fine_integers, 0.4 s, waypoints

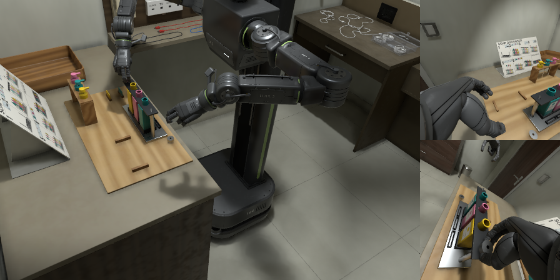R 464 -134 955, 0 0 -100, 49 87 0, 18, tips 12 22 104, 20 53 105, 6 52 105, -8 36 47, -18 35 43. L 436 271 1034, 0 -57 -82, -100 0 0, 55, tips 12 -5 104, 20 -73 105, 5 -74 105, -9 -34 55, -18 -33 50. Base. Camera 818 1045 1698, -41 -63 -66, -86 51 4
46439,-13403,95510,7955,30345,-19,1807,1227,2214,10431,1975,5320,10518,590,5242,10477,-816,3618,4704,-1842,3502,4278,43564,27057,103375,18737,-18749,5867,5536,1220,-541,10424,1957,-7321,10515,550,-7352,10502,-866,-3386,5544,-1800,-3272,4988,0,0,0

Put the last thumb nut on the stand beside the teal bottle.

46442,-13412,95499,7951,30349,-25,323,1449,4581,9633,1773,3994,10046,443,4256,10051,-827,3594,4690,-1816,3503,4273,41604,16427,90733,21623,-21449,1361,5631,1232,-467,10421,1954,-7362,10513,546,-7349,10501,-871,-3386,5545,-1791,-3229,4978,-14,19,1
